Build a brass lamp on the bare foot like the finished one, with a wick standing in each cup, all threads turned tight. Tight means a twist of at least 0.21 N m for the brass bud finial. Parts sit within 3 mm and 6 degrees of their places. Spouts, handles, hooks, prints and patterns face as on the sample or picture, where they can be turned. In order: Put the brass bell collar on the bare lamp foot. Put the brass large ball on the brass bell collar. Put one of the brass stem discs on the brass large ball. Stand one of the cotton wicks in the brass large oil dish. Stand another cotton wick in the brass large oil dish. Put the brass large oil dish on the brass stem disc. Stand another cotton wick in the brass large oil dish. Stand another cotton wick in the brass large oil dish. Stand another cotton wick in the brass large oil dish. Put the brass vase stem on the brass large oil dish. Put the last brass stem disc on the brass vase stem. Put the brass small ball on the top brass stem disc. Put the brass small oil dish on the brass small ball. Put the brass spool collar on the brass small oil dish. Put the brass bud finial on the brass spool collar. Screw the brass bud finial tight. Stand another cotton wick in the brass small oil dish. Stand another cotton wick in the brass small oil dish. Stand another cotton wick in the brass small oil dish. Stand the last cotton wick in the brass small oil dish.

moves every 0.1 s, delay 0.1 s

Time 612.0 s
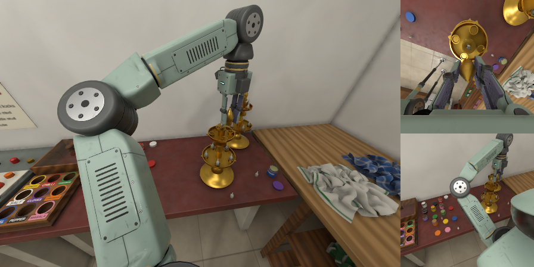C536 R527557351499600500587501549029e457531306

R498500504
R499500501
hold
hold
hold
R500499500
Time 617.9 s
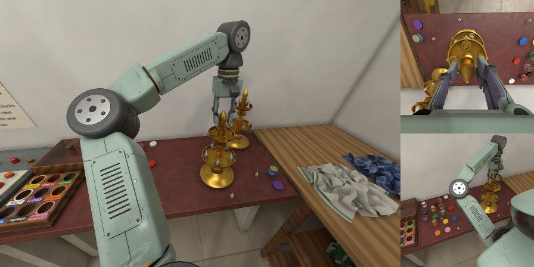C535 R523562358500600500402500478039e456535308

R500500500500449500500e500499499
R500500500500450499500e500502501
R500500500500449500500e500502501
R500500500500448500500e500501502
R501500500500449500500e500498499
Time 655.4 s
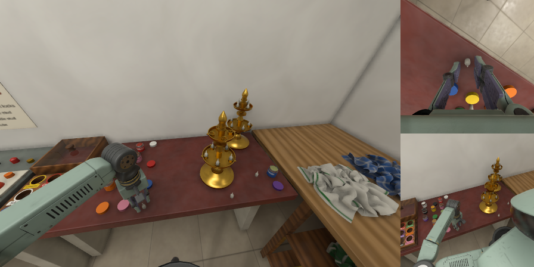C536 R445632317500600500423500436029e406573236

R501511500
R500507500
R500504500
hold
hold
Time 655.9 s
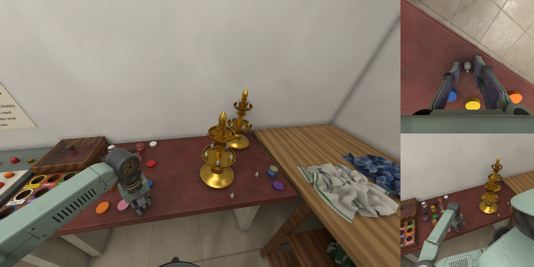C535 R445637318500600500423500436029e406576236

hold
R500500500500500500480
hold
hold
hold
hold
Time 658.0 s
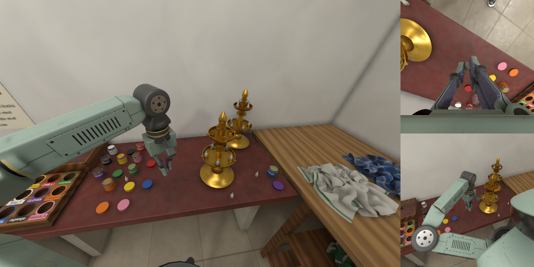C535 R474592329499600500419499441010e414549261

R541473517500503499500e519491542
R540473516500503499500e521494542
R541473516500503500500
R540473516501502500500e528489537
R541473516501502500500e529495539
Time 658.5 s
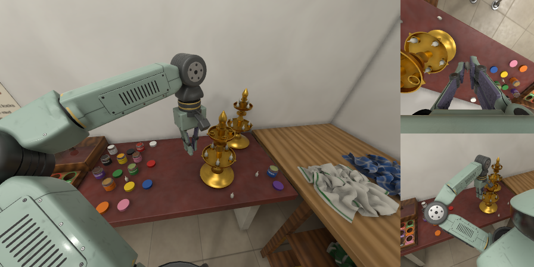C535 R497576338499600500416499445010e427539282

R540474516500503499500
R540474516500503500500
R539474515501502500500e537495532
R534484513501502500500e530503529
R526501511500502499500e521503519
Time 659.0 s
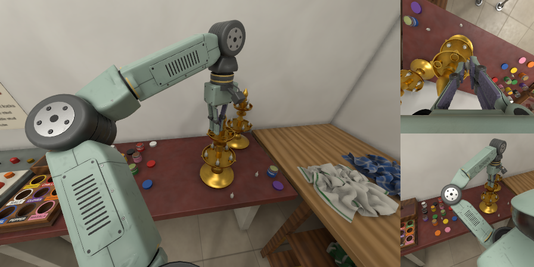C535 R519562346500600500414500449010e446535301

R516511507
R507515503
R501513501
R499507500
R499503500
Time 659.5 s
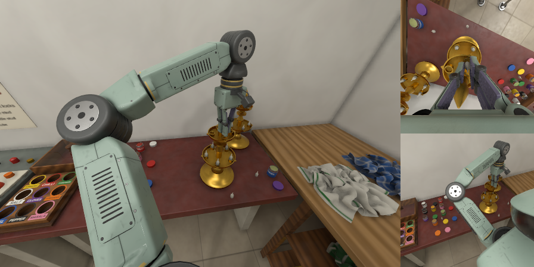C536 R525567349500600500413500450010e451537307

R500501500
hold
hold
R501503500
R501507501
R500508501
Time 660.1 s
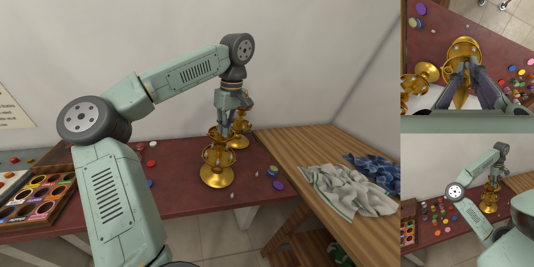C535 R525569349500600500413500450010e450538307

R500507500
R500506500
R500505500500500500509
R500503500
hold
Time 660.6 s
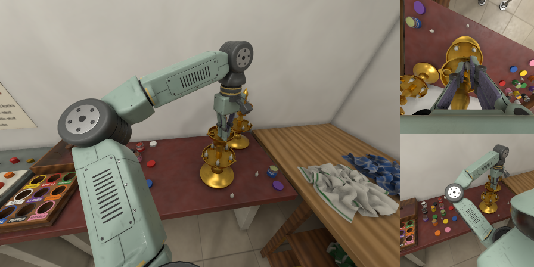C536 R525572349500600500413500450012e450539308

hold
hold
hold
R500489500
R500477500
R498470499
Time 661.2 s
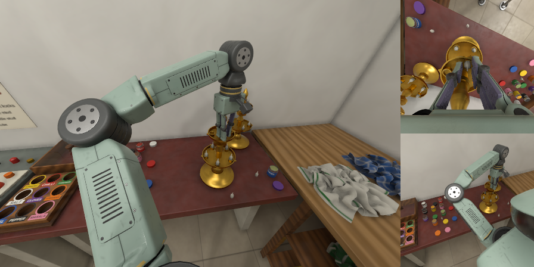C536 R525570349500600500413500450020e450539307

R494472498500500501509
R480490495500501500500
R465509491500502500500
R456520490500502500500
R454522491500502500500
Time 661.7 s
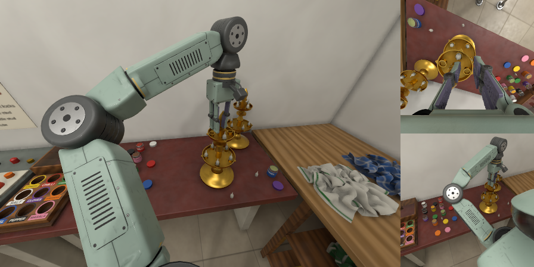C535 R516562347500600500413500451029e446537303

R455522492500502500500e465519477
R455522492499502501500
R454522493499502501500e470514470
R453522494500502500500e472509464
R453522495500502500500e476504461
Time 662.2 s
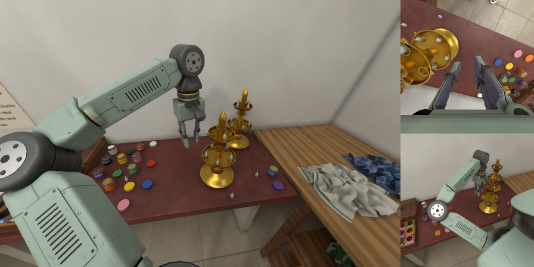C536 R491575343500600500411500455029e426548289

R454522497499502500500e481504464
R453522499499502501500e482512470
R453522499500502501500e485510471
R454522501500502501500e489503471
R454522502500502500500e490509476
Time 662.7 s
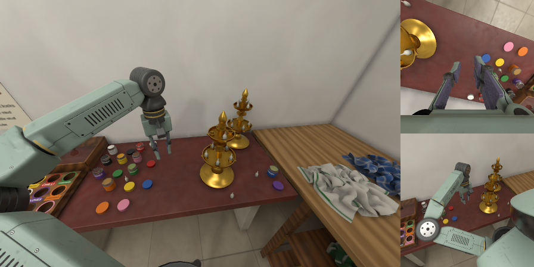C536 R465587341500600500409500459029e415553270

R454522503500502500500
R454523505500502501500e493509483
R453522506500502501500e496501484
R454521508501502501500e496505489
R453522510501502501500
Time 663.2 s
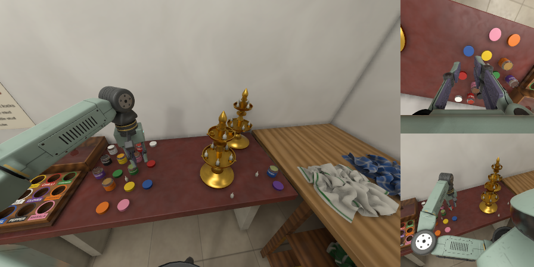C535 R439600343500600499407500462029e410557260

R454523511500502500500
R460526510500502500500
R466530509
R478534506501501501500
R489536504
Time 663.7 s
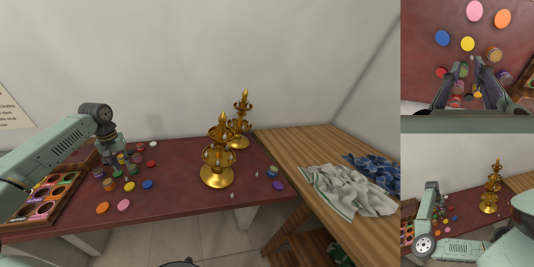C535 R416614348501600500406501466029e408566259

R496528502
R499518501
R501510500
R501505500
R500501500
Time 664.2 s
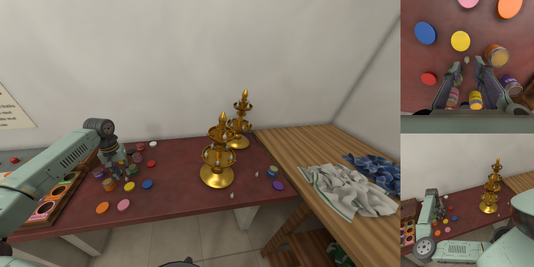C535 R413628349500600500406500466029e407573259

hold
hold
hold
R500508500
R501516501
R501518501
